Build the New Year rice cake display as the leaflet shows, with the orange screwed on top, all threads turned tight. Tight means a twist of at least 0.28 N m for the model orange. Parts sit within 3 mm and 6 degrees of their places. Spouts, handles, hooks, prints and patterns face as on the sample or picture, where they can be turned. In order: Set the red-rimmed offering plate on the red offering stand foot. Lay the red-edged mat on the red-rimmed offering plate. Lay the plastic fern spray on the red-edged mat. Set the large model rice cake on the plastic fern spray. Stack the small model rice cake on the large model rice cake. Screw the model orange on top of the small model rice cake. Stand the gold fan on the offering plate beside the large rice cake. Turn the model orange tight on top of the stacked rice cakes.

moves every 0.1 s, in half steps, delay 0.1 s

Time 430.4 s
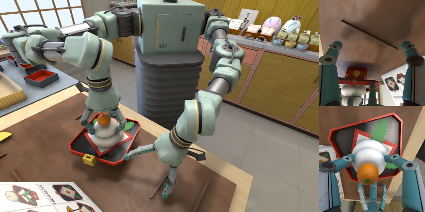C539 R463597338500600499585500552069t500449646i537518646m473522645e402546371 L502615314463593504537519409142t500582647i571459647m417454640e557551374

R508494503501506497500 L549494548500508500500m510504505
R511494504500506500500i486482494m506481495 L551494567500512500500m511506506
R516494506500504500500 L549496581500518500500
R519496507500504500500i487483494m505480495 L545496587500520500500
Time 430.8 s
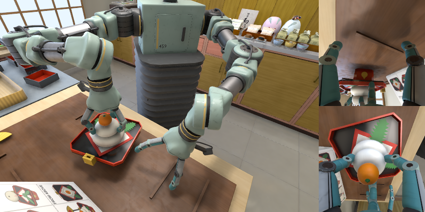C539 R464597338500600500587500549069t500449646i537518646m473521646e402546371 L509614321463593505533518407142t500582647i571459647m426457645e571551373

R523496507 L539496588501522502500
R524496509i487484495m505480495 L531498581501520502500m501501501
R526496508500502500500 L520498568501520502500
R523496507i488484495m505480495 L511500552500518500500
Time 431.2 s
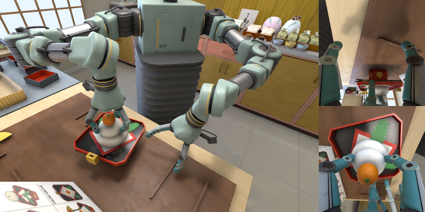C539 R467597339500600500588500547069t500448646i536518646m471519646e404547369 L514614334464593509522518404142t500582647i571459647m429459646e587551375

R519496507 L503500534500514500500
L497500521
R507498506 L494498511502504499500
L494498507
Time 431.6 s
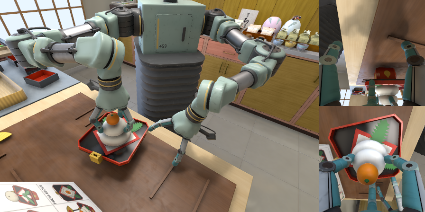C539 R469597339500600499588500547069t500448646i536519646m470519646e406547368 L515614339464593512515518403142t500582647i571459647m429459647e591551376

hold
L497498503m498499499
Lm497499499
hold
Lm496498498
Rt500524496i489489496m507487496 Lm495498498
